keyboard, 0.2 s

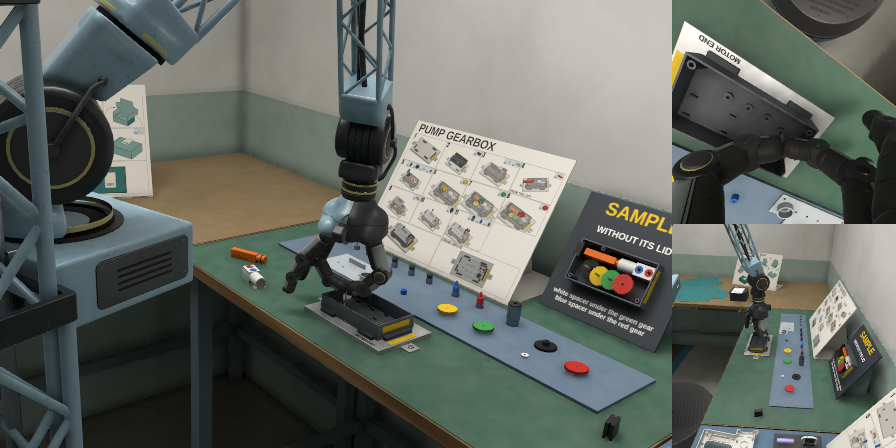R 47 531 1222, -6 100 3, -93 -6 36, 0, tips 0 -12 158, 30 95 176, 0 8 161, -30 99 175. Camera 579, 2 32 95, 100 -5 0

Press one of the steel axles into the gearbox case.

> d1 r1 thumb 0 -1 1 middle 0 -1 -1
